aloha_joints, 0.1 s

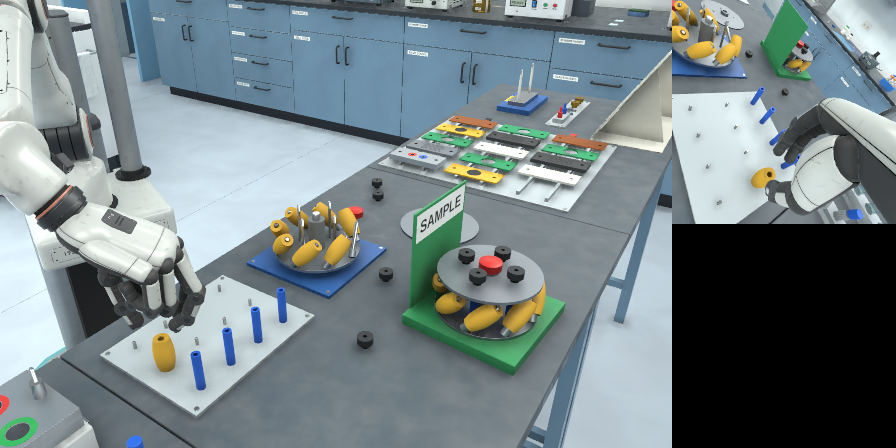R joints 12 27 86 21 71 -110, 687 8 98, 0 0 -100, 50 87 0, 38, tips 21 37 177, 34 96 179, 9 96 178, -14 57 93, -30 55 85. Torso joints 464. Camera 1399 -117 616, -75 45 -48, 53 85 -2
[0.203, 0.473, 1.501, 0.373, 1.246, -1.927, 0.28, 0.021, 0.037, 0.177, 0.034, 0.096, 0.179, 0.009, 0.096, 0.178, -0.014, 0.057, 0.093, -0.030, 0.055, 0.085, 0.464]

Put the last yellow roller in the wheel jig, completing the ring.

[0.204, 0.479, 1.510, 0.383, 1.232, -1.934, 0.28, 0.022, 0.036, 0.177, 0.034, 0.096, 0.178, 0.009, 0.096, 0.178, -0.014, 0.057, 0.093, -0.030, 0.055, 0.085, 0.464]
